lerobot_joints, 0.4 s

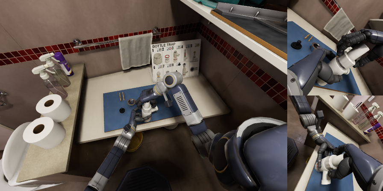R joints 38 29 -46 97 53 -95 -54, 447 -124 956, 4 -3 -100, 24 97 -2, 60, tips 15 9 125, 24 84 126, 6 84 126, -10 40 66, -22 39 59. L joints 21 -3 -56 73 -13 12 96, 452 -125 896, 25 -96 -14, -97 -25 0, 51, tips 15 -10 124, 24 -75 125, 6 -76 125, -10 -43 56, -22 -42 51. Torso joints 665. Base. Head -14 52. Camera 106 -19 1519, 60 -15 -79, -24 -97 0
{"right_j1.pos": 38.4, "right_j2.pos": 28.9, "right_j3.pos": -46.1, "right_j4.pos": 97.5, "right_j5.pos": 52.9, "right_j6.pos": -94.9, "right_j7.pos": -54.1, "right_grip.pos": 62, "right_thumb_x.pos": 14.9, "right_thumb_y.pos": 9.4, "right_thumb_z.pos": 124.6, "right_index_x.pos": 24.2, "right_index_y.pos": 83.7, "right_index_z.pos": 125.6, "right_middle_x.pos": 6.3, "right_middle_y.pos": 84.2, "right_middle_z.pos": 125.6, "right_ring_x.pos": -10.1, "right_ring_y.pos": 40.4, "right_ring_z.pos": 65.7, "right_little_x.pos": -21.6, "right_little_y.pos": 38.7, "right_little_z.pos": 59.4, "left_j1.pos": 20.8, "left_j2.pos": -2.5, "left_j3.pos": -55.9, "left_j4.pos": 73.2, "left_j5.pos": -13.0, "left_j6.pos": 12.1, "left_j7.pos": 95.7, "left_grip.pos": 53, "left_thumb_x.pos": 15.1, "left_thumb_y.pos": -9.8, "left_thumb_z.pos": 124.4, "left_index_x.pos": 23.8, "left_index_y.pos": -75.3, "left_index_z.pos": 125.2, "left_middle_x.pos": 6.0, "left_middle_y.pos": -76.1, "left_middle_z.pos": 124.6, "left_ring_x.pos": -10.2, "left_ring_y.pos": -42.8, "left_ring_z.pos": 55.6, "left_little_x.pos": -22.1, "left_little_y.pos": -42.0, "left_little_z.pos": 50.8, "t1.pos": 665.0, "forward.pos": 0.0, "left.pos": 0.0, "turn_left.pos": 0.0, "pan.pos": -14.1, "tilt.pos": 52.0}

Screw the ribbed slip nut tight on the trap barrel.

{"right_j1.pos": 31.1, "right_j2.pos": 47.9, "right_j3.pos": -54.7, "right_j4.pos": 75.8, "right_j5.pos": 75.9, "right_j6.pos": -106.5, "right_j7.pos": -92.1, "right_grip.pos": 62, "right_thumb_x.pos": 14.6, "right_thumb_y.pos": 9.6, "right_thumb_z.pos": 124.6, "right_index_x.pos": 24.2, "right_index_y.pos": 83.5, "right_index_z.pos": 125.6, "right_middle_x.pos": 6.5, "right_middle_y.pos": 84.3, "right_middle_z.pos": 125.5, "right_ring_x.pos": -10.1, "right_ring_y.pos": 39.8, "right_ring_z.pos": 65.8, "right_little_x.pos": -21.3, "right_little_y.pos": 38.8, "right_little_z.pos": 59.6, "left_j1.pos": 21.0, "left_j2.pos": -2.5, "left_j3.pos": -56.2, "left_j4.pos": 72.9, "left_j5.pos": -12.6, "left_j6.pos": 12.3, "left_j7.pos": 95.2, "left_grip.pos": 37, "left_thumb_x.pos": 17.0, "left_thumb_y.pos": -47.7, "left_thumb_z.pos": 115.6, "left_index_x.pos": 21.9, "left_index_y.pos": -57.3, "left_index_z.pos": 121.2, "left_middle_x.pos": 5.5, "left_middle_y.pos": -57.4, "left_middle_z.pos": 118.6, "left_ring_x.pos": -10.4, "left_ring_y.pos": -43.0, "left_ring_z.pos": 55.3, "left_little_x.pos": -21.7, "left_little_y.pos": -42.1, "left_little_z.pos": 51.0, "t1.pos": 666.1, "forward.pos": 0.1, "left.pos": 0.1, "turn_left.pos": 0.0, "pan.pos": -13.9, "tilt.pos": 52.0}
